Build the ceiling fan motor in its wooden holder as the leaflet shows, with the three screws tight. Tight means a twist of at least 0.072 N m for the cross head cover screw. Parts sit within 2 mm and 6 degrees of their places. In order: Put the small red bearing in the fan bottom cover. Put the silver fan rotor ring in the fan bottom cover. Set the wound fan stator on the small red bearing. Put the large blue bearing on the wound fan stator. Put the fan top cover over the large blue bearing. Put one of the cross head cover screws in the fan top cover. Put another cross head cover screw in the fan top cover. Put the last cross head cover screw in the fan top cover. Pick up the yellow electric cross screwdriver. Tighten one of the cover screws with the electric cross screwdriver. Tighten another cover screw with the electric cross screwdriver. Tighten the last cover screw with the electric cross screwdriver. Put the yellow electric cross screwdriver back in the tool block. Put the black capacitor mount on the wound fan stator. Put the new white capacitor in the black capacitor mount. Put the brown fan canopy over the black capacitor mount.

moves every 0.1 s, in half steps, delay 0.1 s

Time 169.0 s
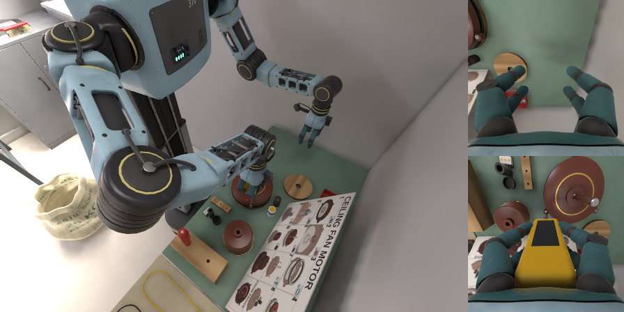C553 R510655334500600500561500579035t519474630i519525630m481525631r481475630e464565284 L569660392500600500559500580060t518538631i519461631m481462631r481538631e513612443

hold
hold
hold
R496504500
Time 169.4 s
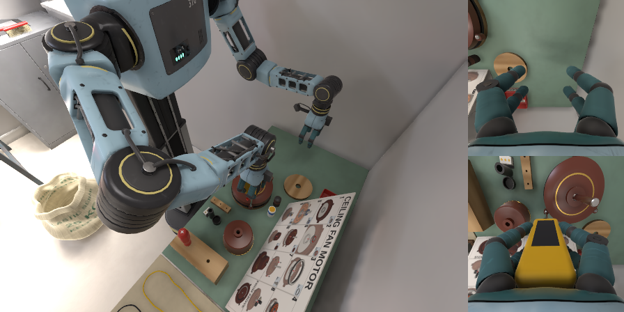C553 R510655334500600500561500579035t519474630i519525630m481525631r481475630e464565284 L569660392500600500559500580060t518538631i519461631m481462631r481538631e513612443

hold
R498504500500502500500
hold
hold
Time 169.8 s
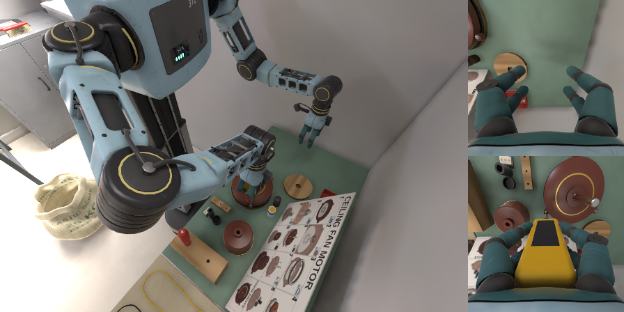C553 R510655334500600500561500579035t519474630i519525630m481525631r481475630e463565284 L569660392500600500559500580060t518538631i519461631m481462631r481538631e513612443

hold
hold
hold
hold
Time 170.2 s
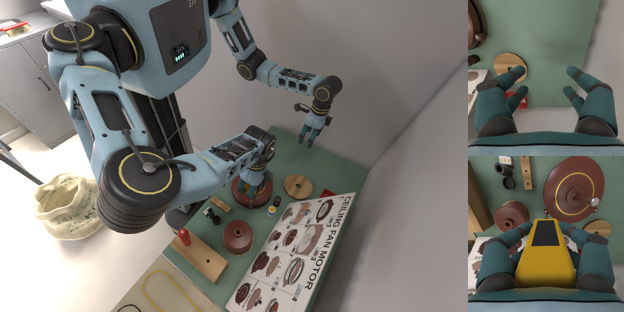C553 R510655334500600500562500579035t519474630i519525630m481525631r481476630e464565284 L569660392500600500559500580060t518538631i519461631m481462631r481538631e513612443

hold
hold
hold
R498498500500500500500
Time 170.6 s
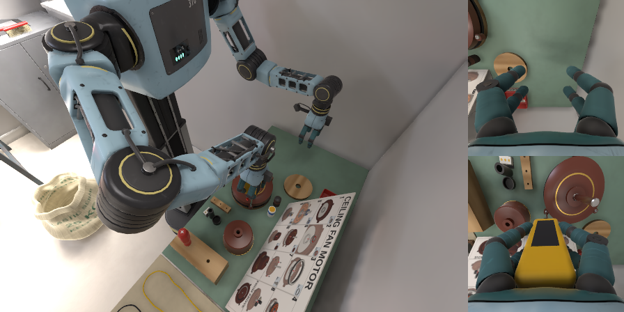C553 R510655334500600500561500579035t519474630i519525630m481525631r481476630e464565284 L569660392500600500559500580060t518538631i519461631m481462631r481538631e513612443

hold
hold
hold
hold
